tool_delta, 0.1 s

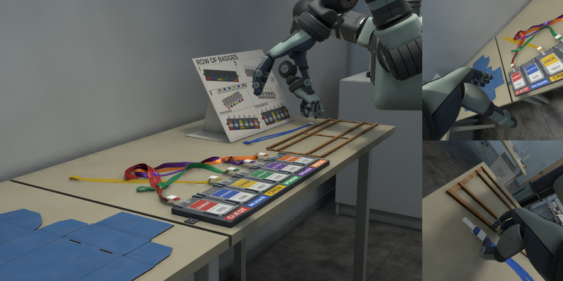R 358 405 1938, 1 100 0, 72 -1 -70, 15, tips 14 20 91, 14 59 92, 5 37 62, -8 34 56. L 138 157 1030, 0 100 0, 98 0 -21, 81, tips 13 10 103, 18 -89 104, 3 -90 105, -11 -90 102. Base. Camera 427, 0 24 97, 100 2 0

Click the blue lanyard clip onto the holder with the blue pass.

R500500503500500499501t500500500i500499500m500500499r500500499 L500500500 B500500500
